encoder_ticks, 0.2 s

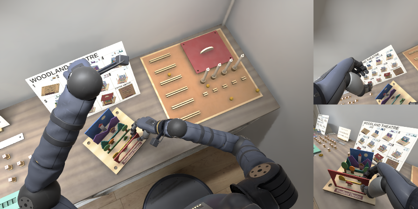R joints 17 23 -35 121 29 -69 47, 460 -10 116, -5 52 -85, 98 19 6, 11, tips 15 34 124, 24 61 126, 6 60 125, -10 41 63, -22 40 56. L joints 98 13 -62 79 58 -103 55, 610 25 446, 0 0 -100, -100 0 0, 30, tips 15 -24 124, 21 -69 126, 4 -69 125, -12 -70 122, -27 -72 109. Torso joints 786. Base. Camera 249 27 1083, 28 -19 -94, -56 -83 0
2238,2314,1650,3430,2378,1267,2582,11,15,34,124,24,61,126,6,60,125,-10,41,63,-22,40,56,3167,2195,1341,2947,2706,879,2679,30,15,-24,124,21,-69,126,4,-69,125,-12,-70,122,-27,-72,109,786,0,0,2048

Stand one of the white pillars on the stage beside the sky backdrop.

2234,2316,1650,3435,2376,1266,2584,12,15,34,124,23,60,125,6,59,125,-10,41,65,-21,40,58,3167,2195,1341,2947,2706,879,2679,29,15,-24,124,21,-69,126,4,-69,125,-12,-70,122,-27,-72,109,786,0,0,2048
